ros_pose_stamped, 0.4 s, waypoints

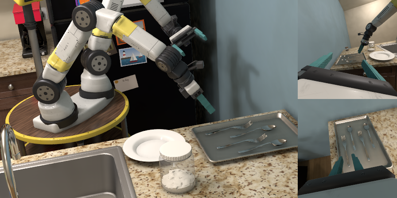R 744 26 121, 42 35 -84, 70 -71 5, 33. L 506 345 241, 81 -59 -7, -56 -71 -43, 110. Camera 1565 -1488 976, -53 73 -42, 83 55 -9
right_pose: {position: {x: 0.7440, y: 0.0258, z: 0.1205}, orientation: {x: -0.884, y: -0.371, z: -0.272, w: 0.084}}
right_gripper: {position: 0.0329}
left_pose: {position: {x: 0.5055, y: 0.3446, z: 0.2412}, orientation: {x: 0.628, y: -0.375, z: 0.679, w: 0.062}}
left_gripper: {position: 0.1100}

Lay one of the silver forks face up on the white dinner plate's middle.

right_pose: {position: {x: 0.7806, y: 0.0717, z: 0.0351}, orientation: {x: -0.896, y: -0.373, z: -0.223, w: 0.094}}
left_pose: {position: {x: 0.5052, y: 0.3444, z: 0.2414}, orientation: {x: 0.627, y: -0.376, z: 0.679, w: 0.062}}
